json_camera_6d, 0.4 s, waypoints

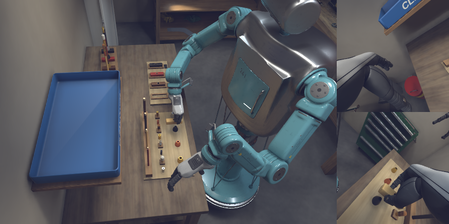R 43 36 1277, -6 65 76, 11 76 -64, 7, tips 16 32 124, 16 64 125, 7 44 68. L 60 222 870, -4 63 77, 90 -31 30, 96, tips 15 12 123, 21 -106 124, 4 -106 125. Base. Camera 1104, 4 -63 -77
{"right": {"position": [0.043, 0.036, 1.277], "rotation": [0.992, -0.051, 0.117, 0.115, 0.762, -0.637], "gripper": 0.007, "thumb": [0.016, 0.032, 0.124], "index": [0.016, 0.064, 0.125], "middle": [0.007, 0.044, 0.068]}, "left": {"position": [0.060, 0.222, 0.870], "rotation": [-0.425, -0.710, 0.562, 0.905, -0.308, 0.295], "gripper": 0.096, "thumb": [0.015, 0.012, 0.123], "index": [0.021, -0.106, 0.124], "middle": [0.004, -0.106, 0.125]}, "base": [0.000, 0.000, 0.000]}

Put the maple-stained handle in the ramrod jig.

{"right": {"position": [0.012, -0.035, 1.333], "rotation": [0.990, -0.029, 0.142, 0.117, 0.737, -0.666], "gripper": 0.000, "thumb": [0.017, 0.045, 0.120], "index": [0.017, 0.052, 0.122], "middle": [0.007, 0.044, 0.063]}, "left": {"position": [0.060, 0.222, 0.871], "rotation": [-0.425, -0.709, 0.563, 0.905, -0.308, 0.295], "gripper": 0.096, "thumb": [0.015, 0.012, 0.123], "index": [0.021, -0.106, 0.124], "middle": [0.004, -0.106, 0.125]}, "base": [0.000, 0.000, 0.000]}
